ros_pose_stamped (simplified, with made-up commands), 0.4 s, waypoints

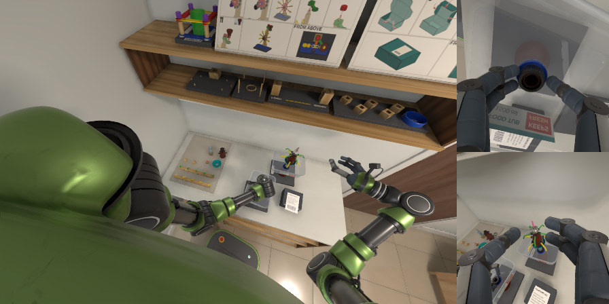R 602 -223 496, 72 61 -34, 61 -79 -12, 32, tips 0 -25 145, 12 24 147, -12 24 147. L 480 21 120, -1 0 -100, 93 37 -1, 36, tips 0 27 145, 12 -26 147, -12 -27 147. Base. Camera 96 32 1060, 48 26 -83, 48 -88 0
right_pose: {position: {x: 0.6022, y: -0.2230, z: 0.4961}, orientation: {x: -0.785, y: -0.232, z: -0.526, w: 0.230}}
right_gripper: {position: 0.0323}
right_thumb: {thumb_x: 0.0000, thumb_y: -0.0253, thumb_z: 0.1454}
right_index: {index_x: 0.0115, index_y: 0.0241, index_z: 0.1465}
right_middle: {middle_x: -0.0115, middle_y: 0.0241, middle_z: 0.1465}
left_pose: {position: {x: 0.4796, y: 0.0211, z: 0.1201}, orientation: {x: -0.563, y: -0.827, z: 0.002, w: 0.002}}
left_gripper: {position: 0.0363}
left_thumb: {thumb_x: 0.0000, thumb_y: 0.0268, thumb_z: 0.1446}
left_index: {index_x: 0.0115, index_y: -0.0260, index_z: 0.1467}
left_middle: {middle_x: -0.0115, middle_y: -0.0272, middle_z: 0.1469}
base: {forward: 0.0000, left: 0.0000, turn_left: 0.000}

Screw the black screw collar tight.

right_pose: {position: {x: 0.6020, y: -0.2228, z: 0.4964}, orientation: {x: -0.785, y: -0.233, z: -0.526, w: 0.230}}
right_gripper: {position: 0.0327}
right_thumb: {thumb_x: 0.0000, thumb_y: -0.0252, thumb_z: 0.1450}
right_index: {index_x: 0.0115, index_y: 0.0244, index_z: 0.1466}
right_middle: {middle_x: -0.0115, middle_y: 0.0244, middle_z: 0.1466}
left_pose: {position: {x: 0.4795, y: 0.0220, z: 0.1195}, orientation: {x: -0.548, y: -0.836, z: 0.002, w: 0.003}}
left_gripper: {position: 0.0411}
left_thumb: {thumb_x: 0.0000, thumb_y: 0.0294, thumb_z: 0.1456}
left_index: {index_x: 0.0115, index_y: -0.0288, index_z: 0.1467}
left_middle: {middle_x: -0.0115, middle_y: -0.0282, middle_z: 0.1469}
base: {forward: 0.0002, left: 0.0001, turn_left: 0.000}
